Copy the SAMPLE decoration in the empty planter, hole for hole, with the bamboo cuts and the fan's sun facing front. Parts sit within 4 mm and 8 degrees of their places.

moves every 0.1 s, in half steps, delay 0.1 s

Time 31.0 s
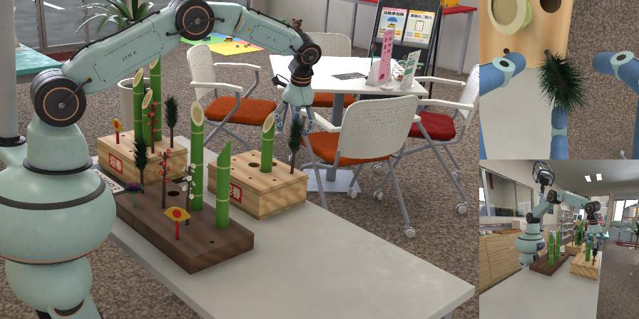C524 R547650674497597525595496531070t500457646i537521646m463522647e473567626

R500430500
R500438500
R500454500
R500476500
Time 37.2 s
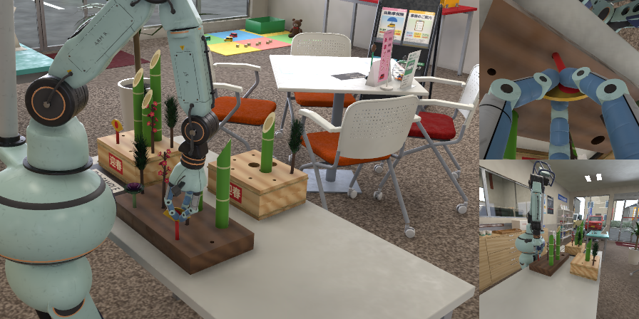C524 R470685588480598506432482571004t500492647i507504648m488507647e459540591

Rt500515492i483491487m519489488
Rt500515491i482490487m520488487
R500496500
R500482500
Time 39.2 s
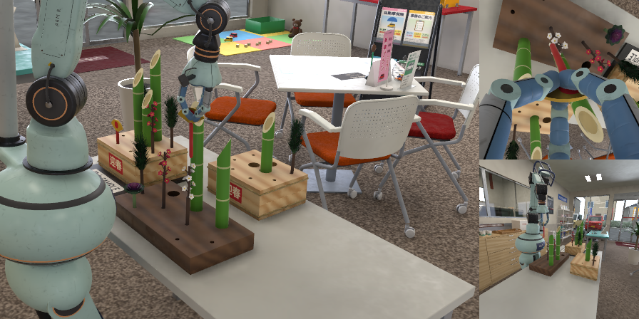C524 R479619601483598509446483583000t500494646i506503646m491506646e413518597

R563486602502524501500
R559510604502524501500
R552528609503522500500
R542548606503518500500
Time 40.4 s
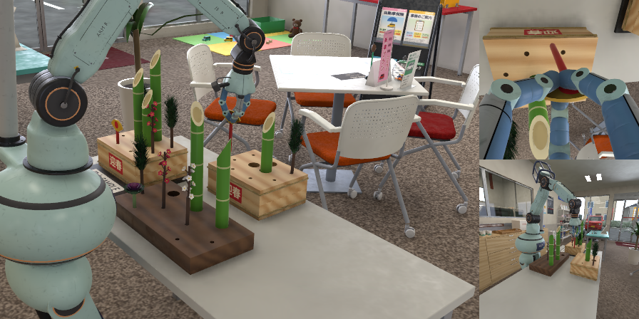C524 R501645662486598514480483596000t500494646i506503646m491506646e446536620

R506550546503504500500
R504542539503504500500
R503534531501504498500
R500520518
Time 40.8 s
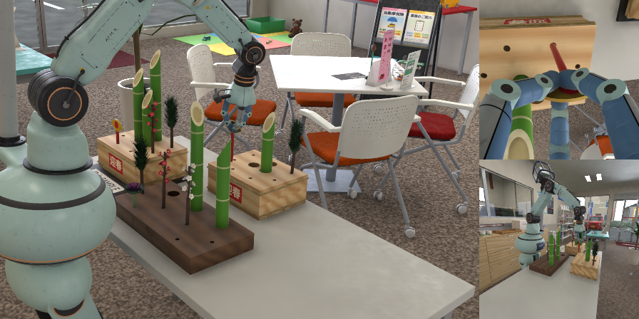C524 R503656673486598515483482597000t500494646i506503646m491506646e452543627

R501506506
hold
hold
hold
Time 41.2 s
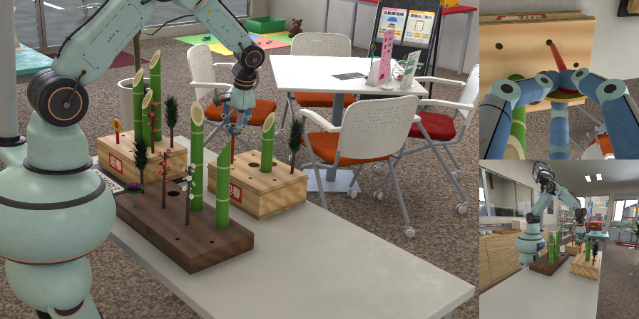C524 R503658675487598516484482597000t500494646i506503646m491506646e453545629

R500510497503500497500
R501518493505500494500
R499516494
R500512497
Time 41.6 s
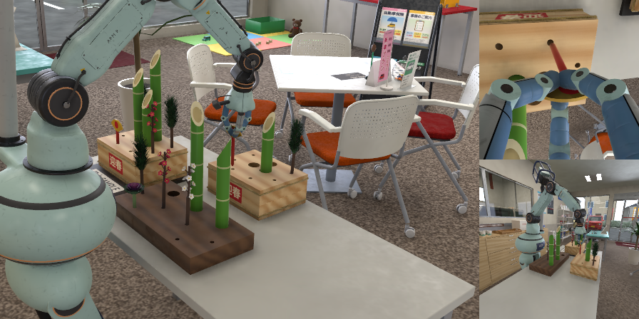C524 R503660675489598517483481597000t500494646i506503646m491506646e453544628

R500516500
R500522500
R500528500
R500530500
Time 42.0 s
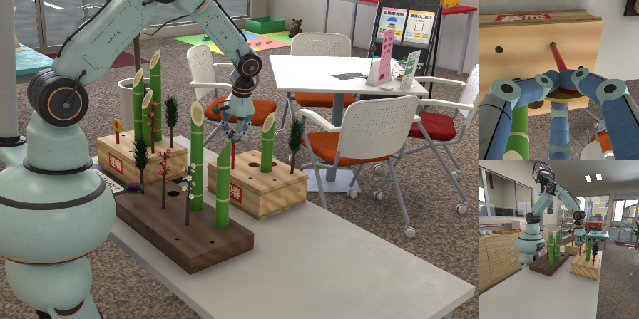C524 R503664674489598518483481597000t500494646i506503646m491506646e454546629

R500532500
R500534500
R500532500
R498530499
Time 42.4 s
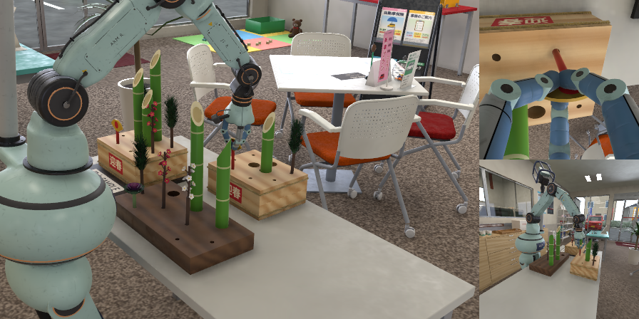C524 R503671674489598518483481597000t500494646i506503646m491506646e457549630

R500518500
hold
hold
hold
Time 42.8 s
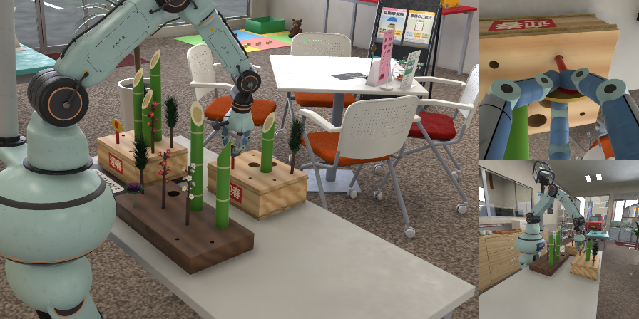C524 R503675674489598518483481597000t500494646i506503646m490506646e459551631

Rt500507496i491495494m509494495
Rt500499500i499500500m501500500
Rt500498500i502501500m498501500
Rt500496500i503502500m497502500
R500500500t500490500i509506500m492505499
Rt500488500i510506500m489506499
Rm494503500
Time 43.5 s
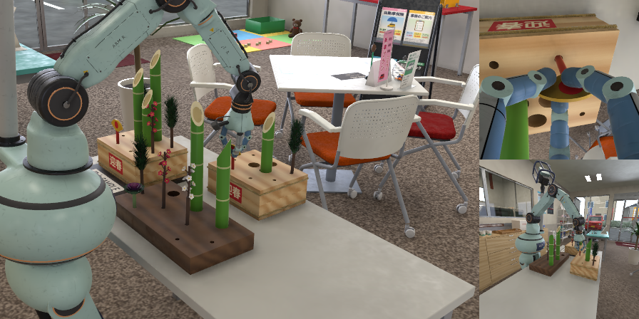C524 R503675674489598518483481597015t500486646i512507646m485510646e459551631

Rm499500500
hold
Ri501501500m501499500
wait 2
R503482497t500487500i511507500m489506500
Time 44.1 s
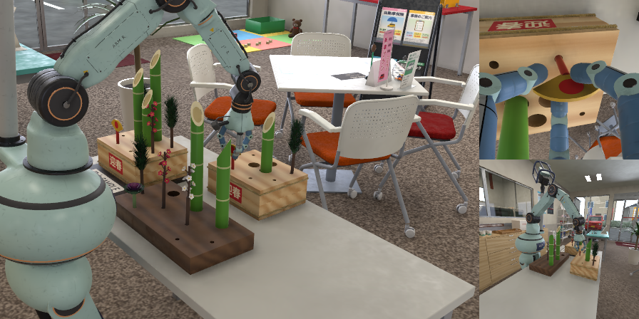C524 R503675674490598518483481597027t500479646i518510646m481511646e459551631

R504462493t500485500i513507500m488507500
R503444490502502501500t500488500
R502434486503504503500
R492420475509514508500
